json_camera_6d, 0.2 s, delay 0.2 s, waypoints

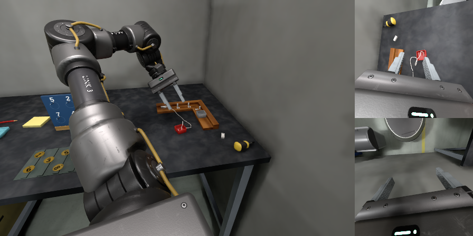R 302 81 121, 0 85 53, -35 -49 80, 110. L -6 -59 652, 50 86 11, -86 48 16, 50. Camera 419, 0 -85 -53
{"right": {"position": [0.302, 0.081, 0.121], "rotation": [-0.936, 0.186, -0.300, -0.353, -0.492, 0.796], "gripper": 0.110}, "left": {"position": [-0.006, -0.059, 0.652], "rotation": [-0.085, 0.174, -0.981, -0.864, 0.478, 0.159], "gripper": 0.050}}

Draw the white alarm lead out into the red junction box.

{"done": true}
